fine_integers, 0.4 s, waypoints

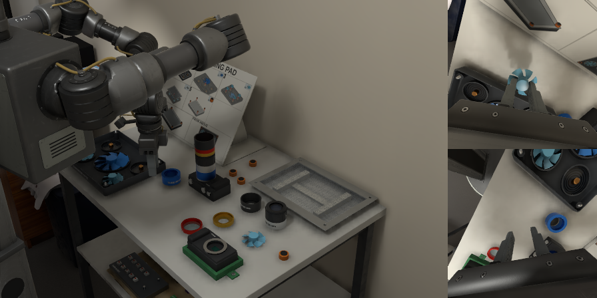R 346 -141 112, 0 0 -100, 82 57 0, 35. L 567 77 72, 1 0 -100, 6 -100 0, 24. Base. Camera -580 -1102 929, 69 53 -50, 60 -80 -3
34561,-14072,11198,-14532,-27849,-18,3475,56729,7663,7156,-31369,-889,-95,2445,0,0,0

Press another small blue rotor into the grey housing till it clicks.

34546,-14002,11256,-14540,-27854,-5,3475,50656,15667,9979,-31421,-898,11,0,-2,0,0
